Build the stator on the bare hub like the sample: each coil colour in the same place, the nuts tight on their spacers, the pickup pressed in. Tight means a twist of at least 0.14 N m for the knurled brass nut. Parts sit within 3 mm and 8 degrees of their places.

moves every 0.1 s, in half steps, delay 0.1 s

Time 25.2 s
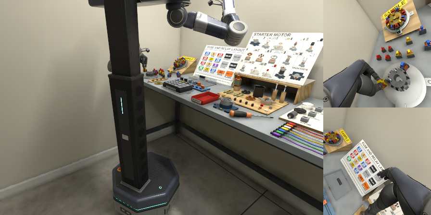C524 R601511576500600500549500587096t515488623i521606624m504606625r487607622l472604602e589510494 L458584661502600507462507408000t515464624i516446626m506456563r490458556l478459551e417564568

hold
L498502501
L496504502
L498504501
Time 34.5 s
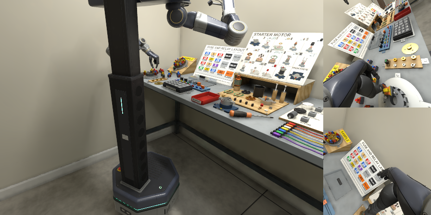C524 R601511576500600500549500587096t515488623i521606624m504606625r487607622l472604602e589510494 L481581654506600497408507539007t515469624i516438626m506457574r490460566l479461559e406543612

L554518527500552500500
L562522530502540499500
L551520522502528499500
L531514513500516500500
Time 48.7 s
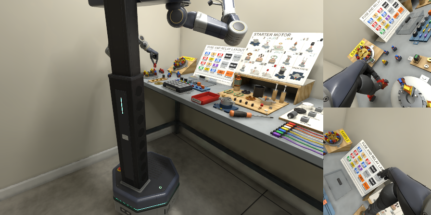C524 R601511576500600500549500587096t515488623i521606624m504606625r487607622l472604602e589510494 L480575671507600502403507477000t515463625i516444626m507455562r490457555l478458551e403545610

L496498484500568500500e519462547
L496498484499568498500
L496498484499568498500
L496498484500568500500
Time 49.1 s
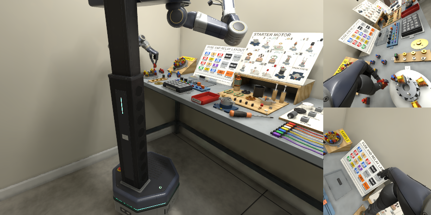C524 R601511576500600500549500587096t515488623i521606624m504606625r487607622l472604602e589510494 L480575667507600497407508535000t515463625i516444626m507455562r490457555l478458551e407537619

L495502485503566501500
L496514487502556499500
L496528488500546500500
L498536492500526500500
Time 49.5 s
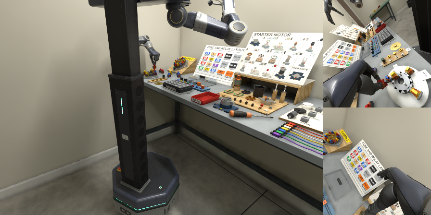C524 R601511576500600500549500587096t515488623i521606624m504606625r487607622l472604602e589510494 L479577664506600495432507573000t515463625i516444626m507455562r490457555l478458551e416530627

L498534496500508500500
L497522499
hold
hold
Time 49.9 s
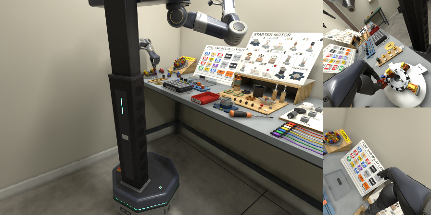C524 R601511576500600500549500587096t515488623i521606624m504606625r487607622l472604602e589510494 L479584664505600494438508578000t515463625i516444626m507455562r490457555l478458551e420529628

hold
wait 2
L498496496
hold
hold
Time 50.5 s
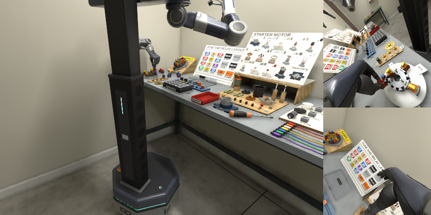C524 R601511576500600500549500587096t515488623i521606624m504606625r487607622l472604602e589510494 L479583664505600495438507578000t515463625i516444626m507455562r490457555l478458551e420529628

hold
L499500498501500502500
L498502496502500504500
L498502496
L498502496
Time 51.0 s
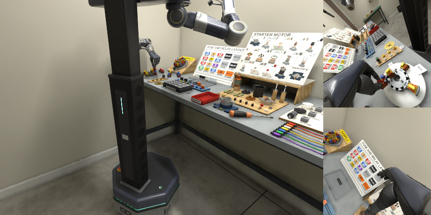C524 R601511576500600500549500587096t515488623i521606624m504606625r487607622l472604602e589510494 L479584664504600495438506578000t515463625i516444626m507455562r490457555l478458551e420529628

L499502498
L499504498
L499504498
L498504496
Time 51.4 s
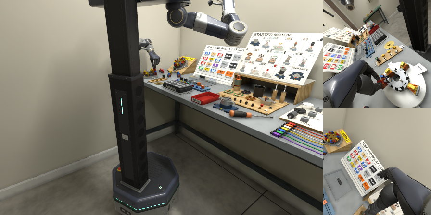C524 R601511576500600500549500587096t515488623i521606624m504606625r487607622l472604602e589510494 L479584664503600495438506578000t515463625i516444626m507455562r490457555l478458551e421529628

L496506497
L497508499
L499510498e502494504
L499510498
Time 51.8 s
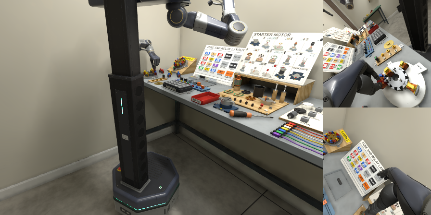C524 R601511576500600500549500587096t515488623i521606624m504606625r487607622l472604602e589510494 L479586664503600495438506578000t515463625i516444626m507455562r490457555l478458551e421530627

L497508499
L498508496
L498510496
L499510498
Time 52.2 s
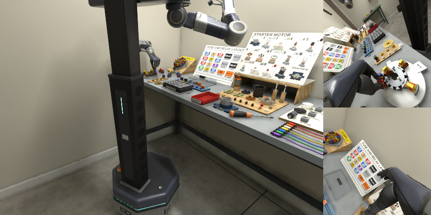C524 R601511576500600500549500587096t515488623i521606624m504606625r487607622l472604602e589510494 L479589663503600495438506578000t515463625i516444626m507455562r490457555l478458551e421530628

hold
L497500499
hold
hold
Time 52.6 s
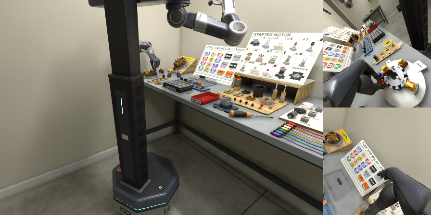C524 R601511576500600500549500587096t515488623i521606624m504606625r487607622l472604602e589510494 L479590664503600495438506578000t515463625i516444626m507455562r490457555l478458551e422530628

Lt501493497i502508497
Lt500497499i500503499
Lt500501500i500499500
Lt500502500i499498500
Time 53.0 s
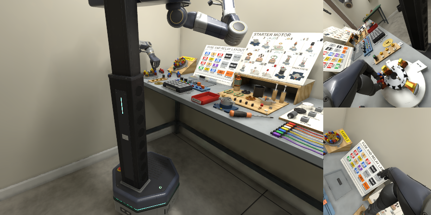C524 R601511576500600500549500587096t515488623i521606624m504606625r487607622l472604602e589510494 L479590664503600495438506578000t515463625i516444626m507455562r490457555l478458551e422530628

Lt500503500i499497500
Lt500503500i499497500
Lm500500501r500501501l500500501
Lt500501500i500499500m500501505r500502504l500502504
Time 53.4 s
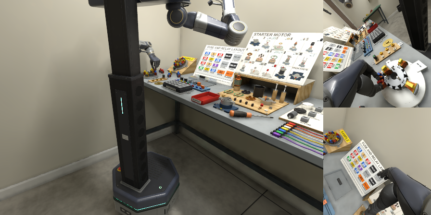C524 R601511576500600500549500587096t515488623i521606624m504606625r487607622l472604602e589510494 L479590664503600495438506578004t515467625i516441626m507455562r490457556l478458551e422530628

Li500499500m500503506l500501503
L498486496t500505500i499495500m500501507r500501506l501502505
L498468496500498500500r500501504l500500503
L506458495502482499500m500500503l500500503
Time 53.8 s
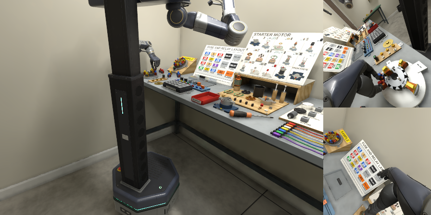C524 R601511576500600500549500587096t515488623i521606624m504606625r487607622l472604602e589510494 L479588663503600495437506578007t515469625i515437626m507457570r490459561l478460556e421530628

L518460491502460499500m499500502r500500502l500500502
L527474487500444500500m499500502r500500502
L530490485499436498500m500500502r500500502
L532498484499432498500m500499502r500500502l501500501e468544453
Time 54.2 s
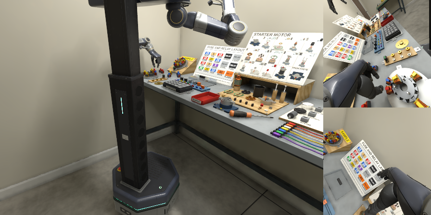C524 R601511576500600500549500587096t515488623i521606624m504606625r487607622l472604602e589510494 L484581662504600498416505553011t514472625i515435626m506457572r490460564l478460558e414535623

L533500486499432498500e474540453
L533500486501432497500
L532500484502432499500l500501501
L538500481500432500500
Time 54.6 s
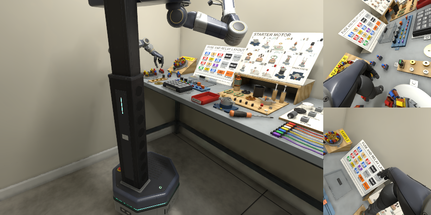C524 R601511576500600500549500587096t515488623i521606624m504606625r487607622l472604602e589510494 L492581659506600501400506504012t514472625i515435626m506456574r490459566l479460559e408544612

L544504480499434498500
L559512475499444498500
L571522471499454498500
L564522475502468499500
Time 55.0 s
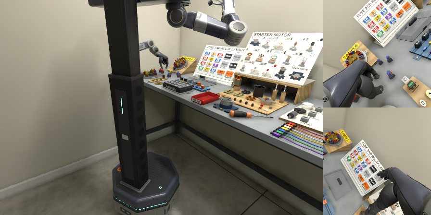C524 R601511576500600500549500587096t515488623i521606624m504606625r487607622l472604602e589510494 L504583654506600503409507459012t514472625i515435626m506456574r490460566l478461560e412552603

L545516482502482499500
L521510489500492500500
hold
hold
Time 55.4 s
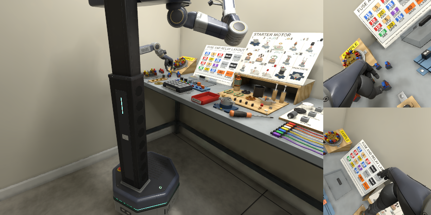C524 R601511576500600500549500587096t515488623i521606624m504606625r487607622l472604602e589510494 L513587651506600504415507448012t514472625i515435626m506456574r490460566l478461560e419554602

L496498500
hold
hold
L498514501
L496530502500498500500e498502496
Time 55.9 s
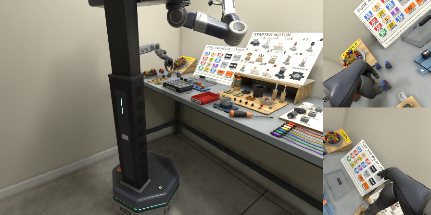C524 R601511576500600500549500587096t515488623i521606624m504606625r487607622l472604602e589510494 L513587651506600504415507448012t514472625i515435626m506456574r490460566l478461560e419554602

L498534501e498502496
L496530502
L497516499
L497504499
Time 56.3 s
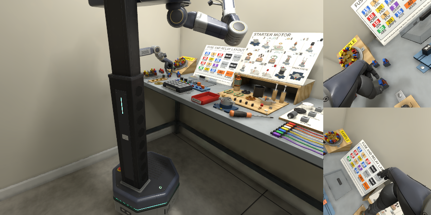C524 R601511576500600500549500587096t515488623i521606624m504606625r487607622l472604602e589510494 L513594651506600504415507448012t514472625i515435626m506456574r490460566l478461560e419555600

hold
Lt501494500i501507500
hold
Lt500494500i501508500
Lt500494499i501508499
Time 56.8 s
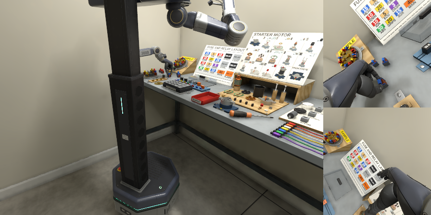C524 R601511576500600500549500587096t515488623i521606624m504606625r487607622l472604602e589510494 L513594651506600504415507448005t515468625i516440626m506456574r490460566l478461560e419555600

Lt500496498i501506498
Lt501492497i502509496m500500497r500500498l501499498
L497496499t501490497i501509496r500500497
L497482499t501489497i501509497m500500497l501500497
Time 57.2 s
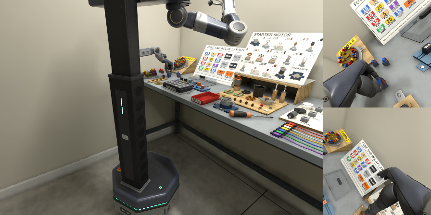C524 R601511576500600500549500587096t515488623i521606624m504606625r487607622l472604602e589510494 L513594651506600504415507448003t515468624i516443626m506456573r490460565l479461559e419555600

L497460499m500500497r500500497l501500497
L495430498t501490497m500500497r500500497
L484410499500502500500
L450430503500510500500m500500497r500500497l500500498e470488512
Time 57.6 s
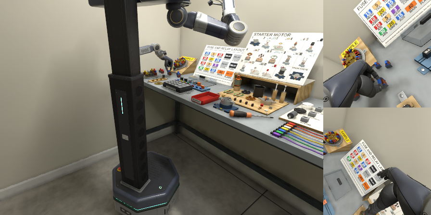C524 R601511576500600500549500587096t515488623i521606624m504606625r487607622l472604602e589510494 L512586651506600504415507448003t515467624i516442626m506456569r490460562l479460556e419554602

L413462505500518500500e446498487
L394484506499522498500
L386494505497524499500m500500497r500499498l500499498
L386500505498524501500
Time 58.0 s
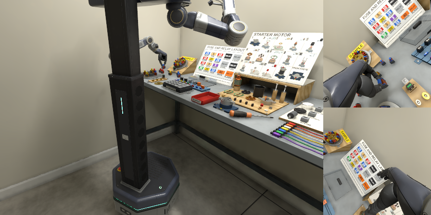C524 R601511576500600500549500587096t515488623i521606624m504606625r487607622l472604602e589510494 L496575653507600504410508458003t515467624i516442626m506456567r491460559l479460554e409553600

L389502506500524500500
L389502506500524500500m500499498r499499498l500499499e456494475
L391504505498522501500
L406518504498518501500
